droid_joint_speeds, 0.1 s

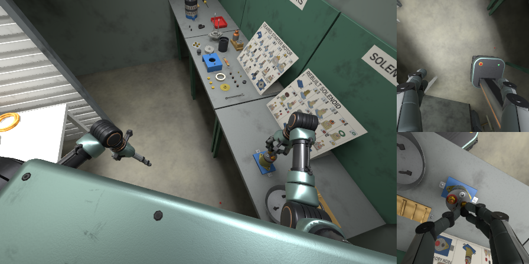R joints 17 3 82 4 -98 -59, 513 -250 952, 2 2 -100, 52 85 2, 8, tips 0 -13 146, 12 12 147, -12 12 147. L joints -27 44 123 38 -88 113, 293 359 979, 0 0 -100, 0 -100 0, 126, tips 0 75 145, 12 -74 147, -12 -74 147. Torso joints 915. Base. Camera 118 18 1660, 49 12 -86, 25 -97 0

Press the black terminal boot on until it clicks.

[0.00, 0.01, -0.08, 0.01, 0.09, -0.01, 0.96, 0.000, 0.000, 0.000, 0.000, 0.000, 0.000, 0.000, 0.000, 0.000, 0.00, 0.00, 0.00, 0.00, 0.00, 0.00, 0.00, 0.000, 0.000, 0.000, 0.000, 0.000, 0.000, 0.000, 0.000, 0.000, 0.000, 0.000, 0.000, 0.00]
